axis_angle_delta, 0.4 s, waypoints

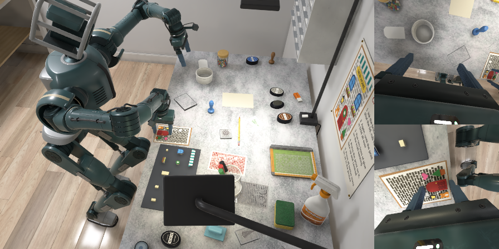R 368 -33 18, -1 -1 -100, -100 -4 1, 60. L 414 312 183, 27 0 -96, 0 -100 0, 110. Base. Camera 663 -948 1086, -13 67 -73, 98 18 -2

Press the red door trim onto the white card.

right position: 0.0 0.0 0.9
left position: 0.0 0.0 0.0
base: 0.0 0.0 0.0
